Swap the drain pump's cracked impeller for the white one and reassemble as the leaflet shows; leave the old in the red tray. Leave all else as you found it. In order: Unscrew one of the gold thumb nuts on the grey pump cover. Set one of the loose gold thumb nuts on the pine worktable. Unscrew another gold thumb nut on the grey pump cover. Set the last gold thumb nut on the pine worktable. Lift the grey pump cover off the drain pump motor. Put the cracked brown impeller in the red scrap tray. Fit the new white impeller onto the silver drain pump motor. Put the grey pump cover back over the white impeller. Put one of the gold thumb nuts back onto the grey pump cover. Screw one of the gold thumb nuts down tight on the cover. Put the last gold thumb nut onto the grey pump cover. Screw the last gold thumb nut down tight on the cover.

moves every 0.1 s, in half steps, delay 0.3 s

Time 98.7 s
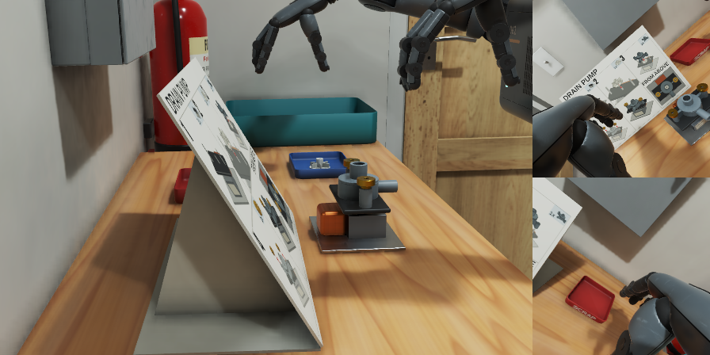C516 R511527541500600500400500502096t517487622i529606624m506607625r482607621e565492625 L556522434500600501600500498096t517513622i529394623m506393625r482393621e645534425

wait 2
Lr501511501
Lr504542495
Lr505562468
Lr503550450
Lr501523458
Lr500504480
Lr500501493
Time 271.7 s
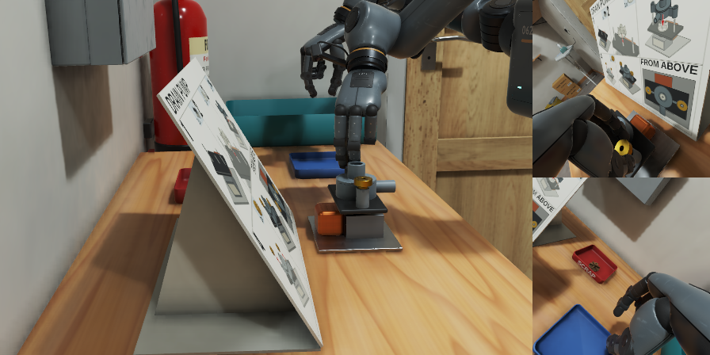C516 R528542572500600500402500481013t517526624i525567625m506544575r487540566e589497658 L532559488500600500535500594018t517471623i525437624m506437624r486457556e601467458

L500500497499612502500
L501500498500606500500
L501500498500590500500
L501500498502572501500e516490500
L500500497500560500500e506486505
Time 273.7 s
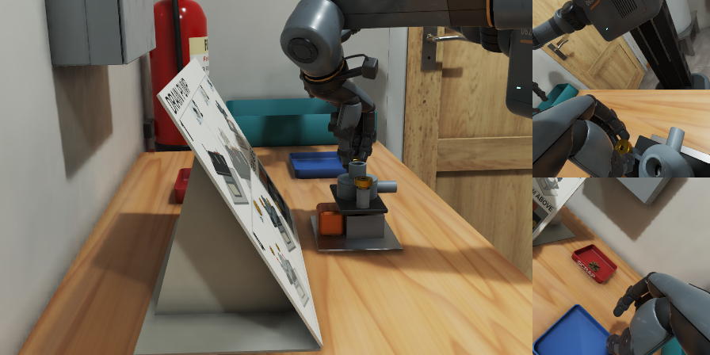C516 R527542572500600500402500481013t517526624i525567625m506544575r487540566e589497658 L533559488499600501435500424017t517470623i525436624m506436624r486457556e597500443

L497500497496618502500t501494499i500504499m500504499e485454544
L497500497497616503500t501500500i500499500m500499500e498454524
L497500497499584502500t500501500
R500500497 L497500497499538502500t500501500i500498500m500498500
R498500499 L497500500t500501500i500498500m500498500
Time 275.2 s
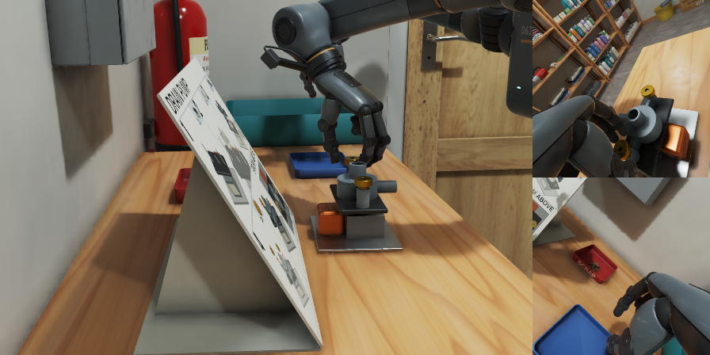C516 R527542572500600500402500481013t517526624i525567625m506544575r487540566e589497658 L532559487499600500419499558034t516478623i526427624m506427625r487460565e587491461

L504496498501380498500
L506496499501380498500e538488446
L504496501503380500500
L503496503503380500500e571492421
L503498503503380500500e582502417
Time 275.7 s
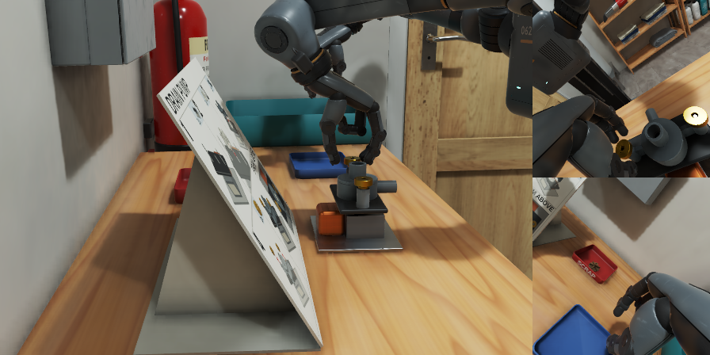C516 R527542572500600500402500481013t517526624i525567625m506544575r487540566e589497658 L532558487499600499405499468035t516479623i526427624m506428625r487460567e589492456

L502498501503380500500
L502498501503382500500
L502500504502384501500e586458464
L501500506502398501500
L501498506502418501500
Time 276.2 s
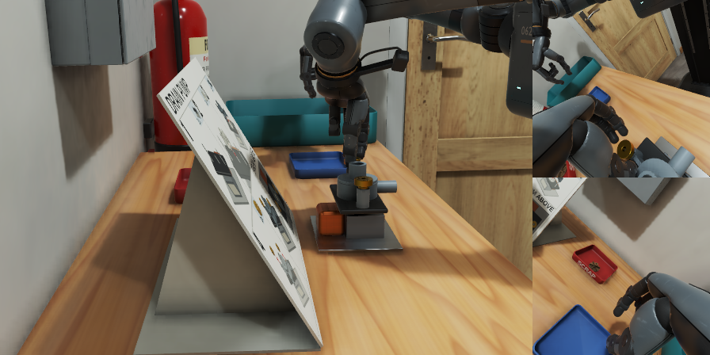C516 R527542572500600500402500481013t517526624i525567625m506544575r487540566e589498658 L533558487500600499487499401035t516479623i526427624m506428625r487460567e608489437

R500500503 L499500504502432501500e532456508
R500500500 L497500503500438503500
L500500503499440502500
L502500504499442502500e513484503
L500500503500444503500e510520485
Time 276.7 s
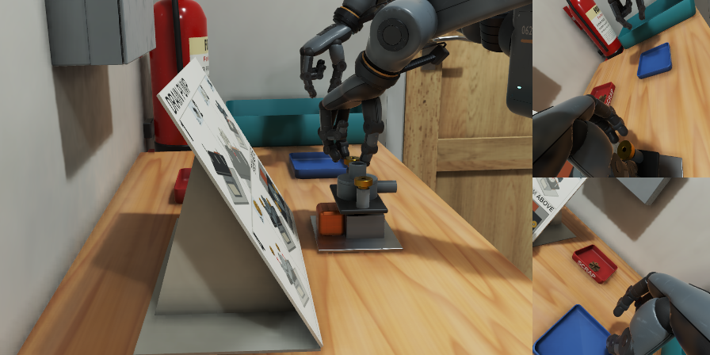C516 R527542572500600500402500481013t517526624i525567625m506544575r487540566e589497659 L533558488501600500567499426035t516479623i526427624m506428625r487460567e623478433

L500502500502446501500e505536478
L498500499502432501500e493538484
L497500500500408500500
L497498503500390500500
L496498505499384502500
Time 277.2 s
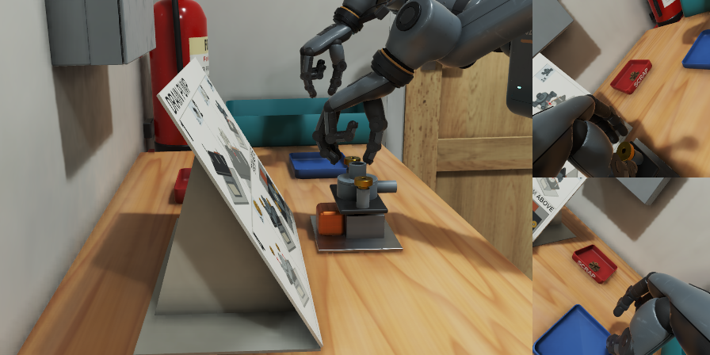C516 R527542572500600500402500481013t517526624i525567625m506544575r487540566e589497658 L533558489501600500595499470035t516479623i526427624m506428625r487460567e626477432

L497500503500382500500
L499502502500380500500e411486575
L500502500500380497500
L502502501498380496500e424492585
L503506503499380494500t500496500i500504500m500505500
